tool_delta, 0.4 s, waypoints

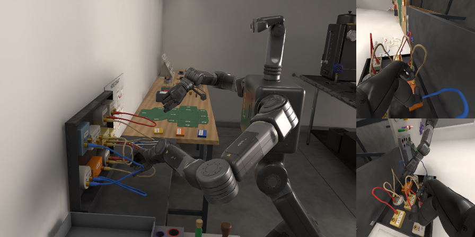R -50 398 1400, -72 69 3, -4 -1 -100, 13, tips 17 27 106, 17 67 107, 6 44 74, -10 40 66, -21 39 59. L -154 582 1145, -75 66 -1, 0 -2 -100, 38, tips 17 -27 107, 17 -67 108, 4 -92 120, -12 -85 114, -24 -75 99. Base. Camera 1513, 1 29 96, 100 -4 0

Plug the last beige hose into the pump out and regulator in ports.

R500500500500500500499t500500500i499500500m500500500r500500500l500500500 L521503473500500500502t500501500i499500500m500495502r499495503l499495502 B500500500
